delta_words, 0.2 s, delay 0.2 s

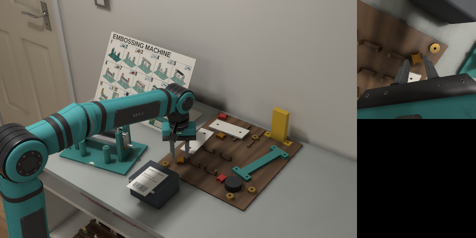R -29 1070 1300, 0 100 -1, -100 0 0, 35. Base. Camera 1117, -2 58 81, 100 3 0

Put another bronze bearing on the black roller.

R down 16 near 1 tipaway 1 close 10 B500500500
